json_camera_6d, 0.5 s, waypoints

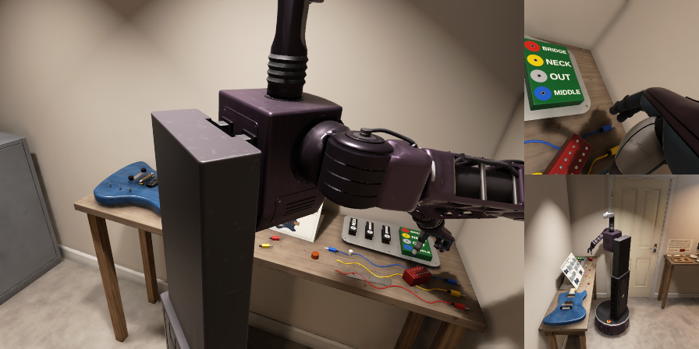R 482 220 854, -7 89 44, 95 -8 31, 81, tips 13 -8 104, 20 87 105, 5 87 106, -8 34 55, -18 33 50. Base. Camera 657, 7 -90 -44
{"arm": {"position": [0.482, 0.220, 0.854], "rotation": [-0.314, -0.439, 0.842, 0.947, -0.081, 0.311], "gripper": 0.081, "thumb": [0.013, -0.008, 0.104], "index": [0.020, 0.087, 0.105], "middle": [0.005, 0.087, 0.106], "ring": [-0.008, 0.034, 0.055], "little": [-0.018, 0.033, 0.050]}, "base": [0.000, 0.000, 0.000]}

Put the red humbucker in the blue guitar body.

{"arm": {"position": [0.474, 0.293, 0.890], "rotation": [-0.314, -0.440, 0.842, 0.947, -0.080, 0.311], "gripper": 0.081, "thumb": [0.013, -0.008, 0.104], "index": [0.020, 0.087, 0.105], "middle": [0.005, 0.087, 0.106], "ring": [-0.008, 0.034, 0.055], "little": [-0.018, 0.033, 0.050]}, "base": [0.000, 0.000, 0.000]}
